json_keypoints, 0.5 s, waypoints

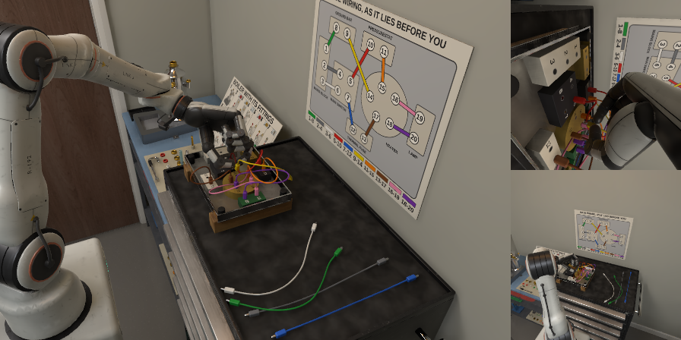R 557 142 106, 7 -82 -57, 100 8 0, 0, tips 25 53 155, 26 79 156, 9 62 95, -14 59 85, -31 58 77. Base. Camera 238 -651 740, 34 72 -60, 91 -42 0
{"arm": {"points": [548.8, 240.6, 174.4, 546.6, 141.6, 105.8, 566.6, 143.2, 105.8], "thumb": [24.5, 53.1, 154.8], "index": [26.0, 78.7, 156.5], "middle": [9.5, 62.2, 95.2], "ring": [-14.4, 58.8, 85.1], "little": [-30.6, 57.6, 76.9]}, "base": [0.0, 0.0, 0.000]}

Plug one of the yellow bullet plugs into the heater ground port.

{"arm": {"points": [574.5, 216.2, 278.2, 570.5, 144.3, 181.7, 589.6, 140.3, 186.0], "thumb": [24.9, 56.0, 153.5], "index": [27.0, 75.2, 154.4], "middle": [9.4, 62.7, 95.0], "ring": [-14.4, 59.7, 83.7], "little": [-29.9, 57.8, 76.2]}}
